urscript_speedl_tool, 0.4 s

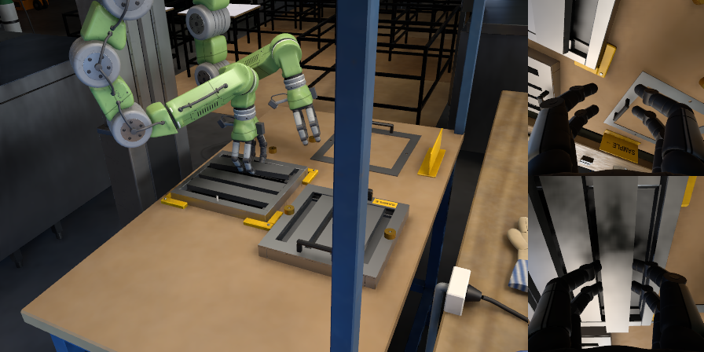R -72 664 1236, 4 100 -2, 45 0 89, 37, tips 19 -25 146, 18 28 146, -18 28 146, -18 -26 146. L 105 610 1297, 26 95 -20, 9 18 98, 51, tips 18 33 146, 18 -34 146, -18 -34 146, -18 33 146. Base. Camera 709, -3 49 87, 100 5 0

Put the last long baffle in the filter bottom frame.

speedl(in_tool([0.004, 0.001, 0.021, -0.01, 0.05, 0.00]), a=5) # right
rq_move(210) # right
set_thumb([0.000, 0.000, 0.000]) # right
set_index([0.000, 0.000, 0.000]) # right
set_middle([0.000, 0.000, 0.000]) # right
set_ring([0.000, 0.000, 0.000]) # right
speedl(in_tool([0.000, 0.000, 0.000, 0.00, 0.00, 0.00]), a=5) # left
rq_move(151) # left
set_thumb([0.000, 0.000, 0.000]) # left
set_index([0.000, 0.000, 0.000]) # left
set_middle([0.000, 0.000, 0.000]) # left
set_ring([0.000, 0.000, 0.000]) # left
set_base([0.000, 0.000, 0.000])
